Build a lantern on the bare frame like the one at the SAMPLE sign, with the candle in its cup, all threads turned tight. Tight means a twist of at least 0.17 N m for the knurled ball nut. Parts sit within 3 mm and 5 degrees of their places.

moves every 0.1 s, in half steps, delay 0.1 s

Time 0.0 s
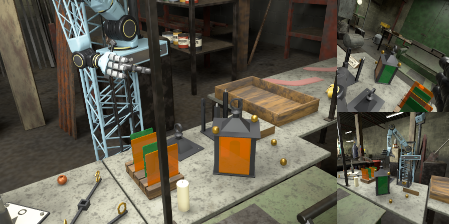C525 R461593555587510451457465417152t500408676i530590678m500590678r470590678e384473607

hold
B505500500
B518500500
B533500500
B542500501
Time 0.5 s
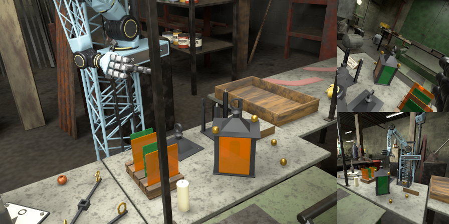C525 R464593552587509451457465417152t500408676i530590678m500590678r470590678e386473605

B541500501
B530500500
B514500500
hold
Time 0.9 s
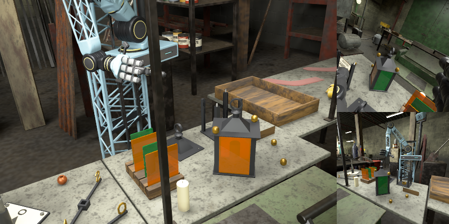C525 R476593541587510451457465417152t500408676i530590678m500590678r470590678e399473594

hold
hold
hold
hold
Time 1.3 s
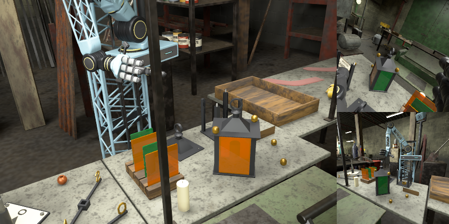C525 R476593541587510451457465417152t500408676i530590678m500590678r470590678e399473593

R504504491501500504500t500501500i500499500m500499500r500499500
R509510475500500510500t500505500i500495500m500495500r500495500
R513514460501498518500t500508500i500492500m500492500r500492500
R515516450502498525500t500509500i500491500m500491500r500491500
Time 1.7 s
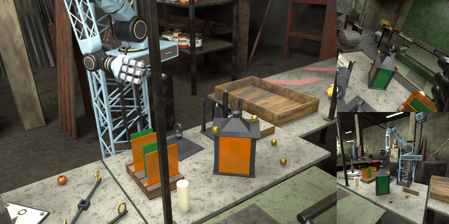C525 R477594538586514452459463416152t500411676i530586679m500586679r470586679e401472593

R518512444501498527500t500510499i500491499m500491499r500491499
R519510440501500529500t500509499i500490499m500490499r500490499
R517508438501500531500t500507500i500490500m500490500r500490500
R519508440501500531500t500506500i500490500m500490500r500490500
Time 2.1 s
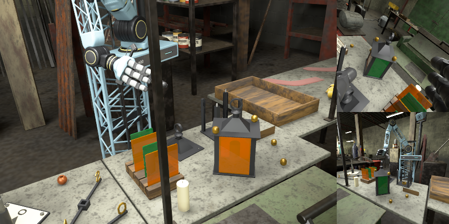C525 R481598525583531454469457415127t500423676i530573678m500573678r470573678e412467594

R519504440501500531500t500507500i500489500m500489500r500489500
R517502440499500530500t500507500i500489500m500489500r500489500
R519500440499500530500t500508499i500489500m500489500r500489500
R519502440499500528500t500508499i500489500m500489500r500489500
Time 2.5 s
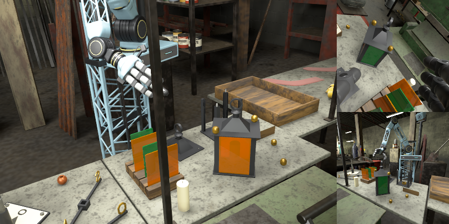C525 R485599512574549454480451415106t500430676i530560678m500560678r470560678e422463596

R519500440499500528500t500509500i500489500m500489500r500489500e532492502
R519500442499500530500t500509500i500489500m500489500r500489500e530494501
R520498443499500530500t500510500i500489500m500489500r500489500
R520498443501500531500t500511500i500488500m500488500r500488500
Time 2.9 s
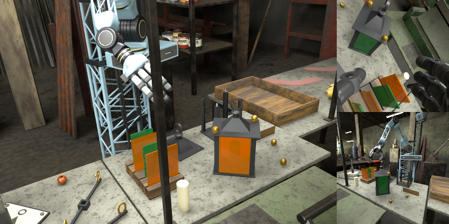C525 R489600499563563455492447415083t500440676i530547678m500547678r470547678e429462596

R519500440501500531500t500510500i500495500m500495500r500495500
R519500442499498528500t500510500i500495500m500495500r500495500
R518500446499498526500t500511500i500496500m500496500r500496500
R517500450500498524500t500512500e556506484
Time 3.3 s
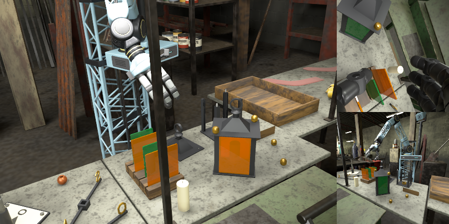C525 R493600486549575456505447415063t500452676i530538678m500538678r470538678e438462593

R516502454500498524500t500503500e556510482
R514506454502500523500t500509498i500494499m500494499r500494499e562512481
R516508456502500521500t500502500i500499500m500499500r500499500e569516480
R516510454502498523500t500504500i500499500m500499500r500499500e573520479
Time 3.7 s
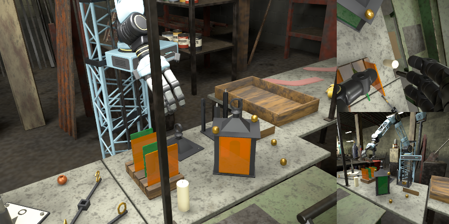C525 R496601475536583457515449415049t500461675i530533678m500533678r470533678e451464589

R515512452504496525500t500500501i500503500m500503500r500503500e576528473
R517518448506494525500i500502500m500502500r500502500e575536467
R518524444508494526500e574546461
R516530444512494524500e573556454
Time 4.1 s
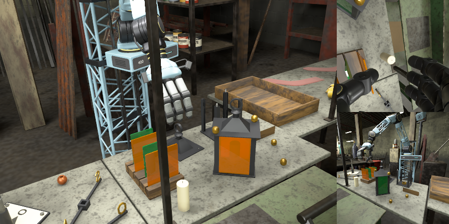C525 R500604464522589461527456414050t500462676i530535678m500535678r470535678e466470583

R515536448514492523500e568564447
R514544454517492519500e555570443
R511550459521490516500e538578438
R508554465522490512500
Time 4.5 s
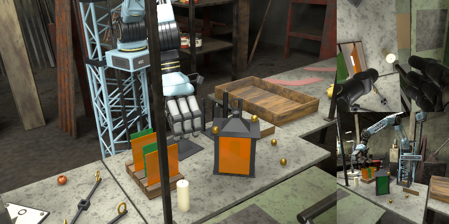C525 R503613454510596474538472412050t500462676i530535678m500535678r470535678e480484572

R510558469523490510500
R509556471523490510500
R509556471523490508500
R506554477519494506500
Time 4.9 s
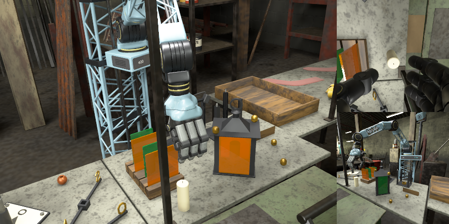C525 R505625447502600492547492412050t500462676i530535678m500535678r470535678e485504558

R502548486511496504500
R501532494
R500514498
hold
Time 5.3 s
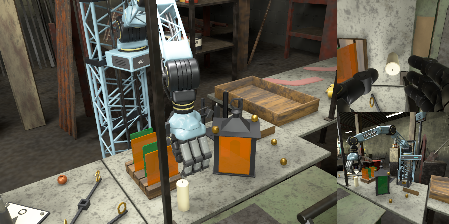C525 R506634445500600500550500413050t500462676i530535678m500535678r470535678e486519550

R500500500500500500500
hold
hold
R494516497
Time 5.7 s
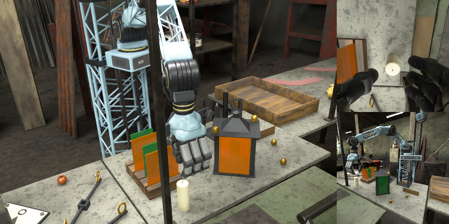C525 R506634445500600500550500413050t500462676i530535678m500535678r470535678e486519549

R489536494
R485554491
R487558492
R491554496
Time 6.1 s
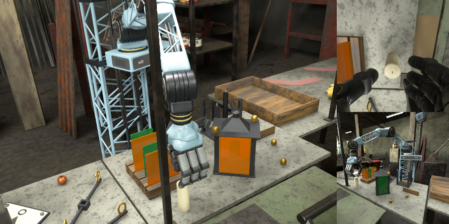C525 R504643443500600500550500413050t500462676i530535678m500535678r470535678e485524547

R496544497t500502499i500499500m500499500r500499500
R500526500t500506499i500495500m500495500r500495500
R500512500t500509500i500492500m500492500r500492500
Rt500501500i500500501m500500501r500500501
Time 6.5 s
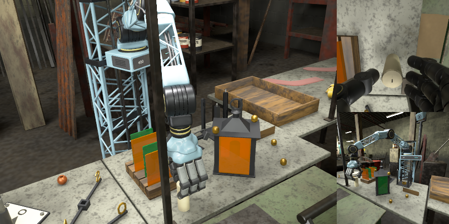C525 R503651443500600500550500413044t500465676i530532678m500532678r470532678e485530545

Rt500504500i500499500m500499500r500499500
Rt500502500i500498500m500498500r500498500
Rt500505500i500494500m500494500r500494500
Rt500504500
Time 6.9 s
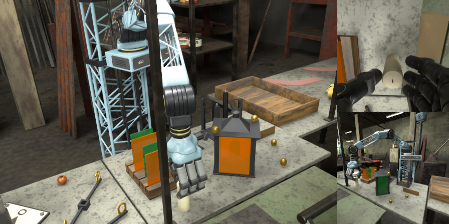C525 R503651443500600500550500413037t500469676i530529678m500529678r470529678e485530545

Rt500503499i500499499m500499499r500499499
Rt500506498i500499499m500498499r500499499
Rt500509497i500498499m500496498r500498499
R500496502m500494498
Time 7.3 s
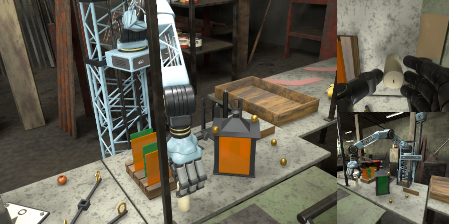C525 R503651443500600500550500413034t500472675i530526677m500529678r470526677e485530545

R500480502i500497499m500492498r500497499
R503460505t500506499m500490498
R509438520i500498500r500498500
R515424541
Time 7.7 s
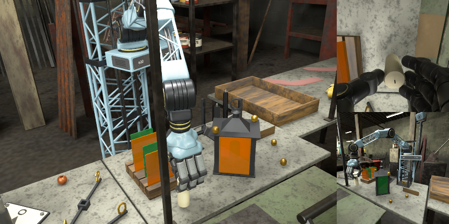C525 R503646444500600500550500413032t500474675i530523677m500530678r470523677e485527546

R522416557t500507498
R525416563i500499500m500490498r500499500
R527418566i500499500r500499500
R526418568
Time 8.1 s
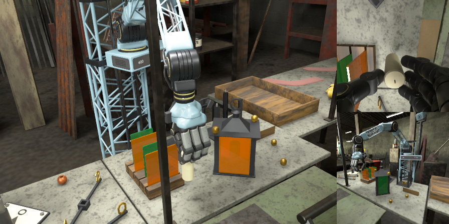C525 R508628456500600499550499413032t500474675i530522677m500530679r470522677e487508556

R528420570
R528422572
R529428576
R532432581
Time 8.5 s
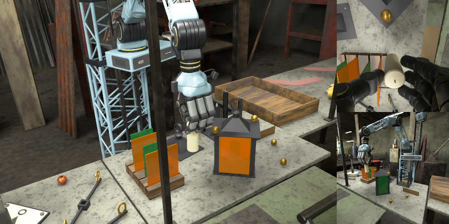C525 R514611471500600499550499413032t500474675i530522677m500530679r470522677e488490570

R533440585502498500500
R535448588i500499500m500489497r500499500
R538462592
R540474597
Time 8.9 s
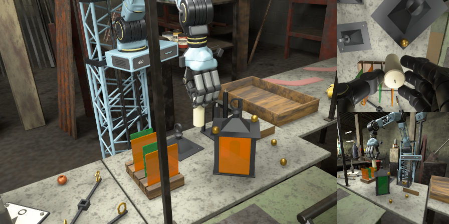C525 R521599490501600499550499414032t500474675i530521677m500530679r470521677e488475586

R539486600
R539494600
R539500600
R539504600e507474560
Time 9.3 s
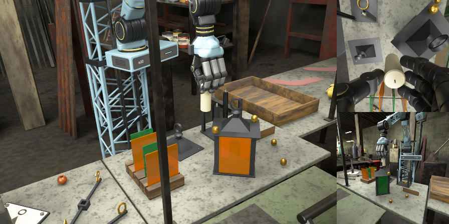C525 R529596512500600499550499414032t500474675i530521677m500530679r470521677e489466600

R539504600
R541506601
R539508600
R537510600502498500500
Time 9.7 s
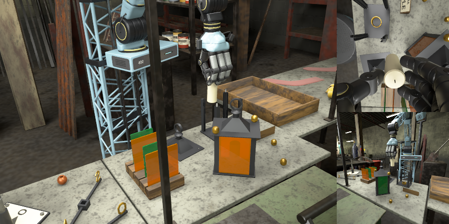C525 R538598534500600499550499414032t500474675i530521677m500530679r470521677e489460613

R537514598
R534522592
R530530572
R521536553
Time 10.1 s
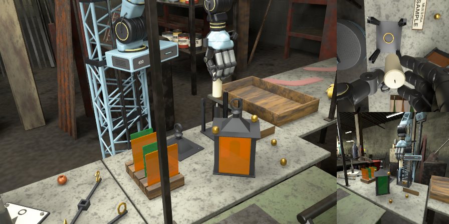C525 R545602555500600500551500414032t500474675i530521677m500530679r470521677e490457623

R512540535
R508542522500500500500
R505544515
R504544509
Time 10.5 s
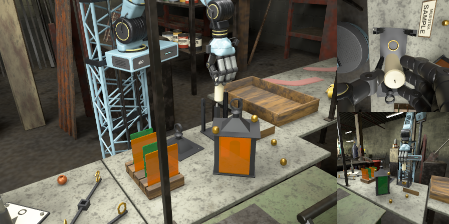C525 R548611562500600500551500414032t500474675i530521677m500530679r470521677e494458623

R501542504
R500536502
R500520500
Rt500507499m500488497
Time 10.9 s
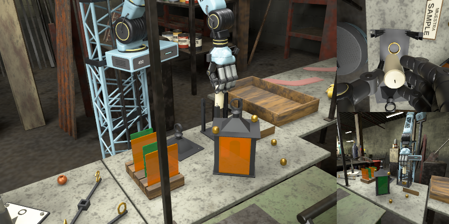C525 R548620563500600500551500414032t500474675i530521677m500530679r470521677e499461620

hold
hold
R504518503498500498500
R506538503495498495500
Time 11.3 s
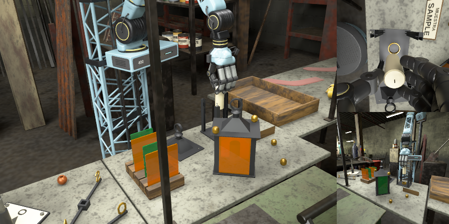C525 R549620563500600499551499414032t500474676i530521677m500529679r470521677e499462620

R508560503494498497500
R508574503494500497500t500508498i500499500m500487497r500499500
R506582503
R502576500
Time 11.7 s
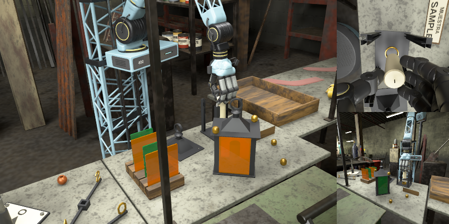C525 R550634564503600496551495414032t500474676i530520677m500529679r470520677e505467615

R500560500
R500544500
R500532502
R500526500t500506498m500490497
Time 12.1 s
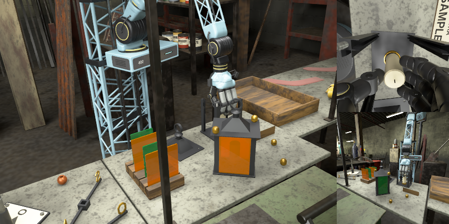C525 R550647564503600496551495414032t500474676i530520677m500529679r470520677e513475608

R500516500t500502499m500497499
R500506500t500499500m500501500
Ri500501500r500501500
Rt500499500i500502500r500502500
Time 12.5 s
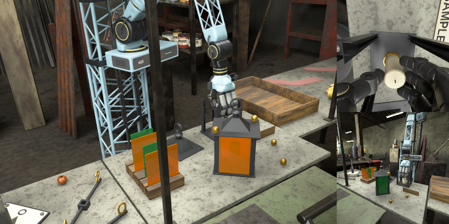C525 R550650564503600496551495414034t500473676i530520677m500531679r470520677e514477606

Rt500498500m500501500
Rt500496500i500504500m500503500r500504500
Rt500493500i500509501m500506500r500509501
Rt500493500i500510501m500505499r500510501
Ri500508501m500502499r500508501
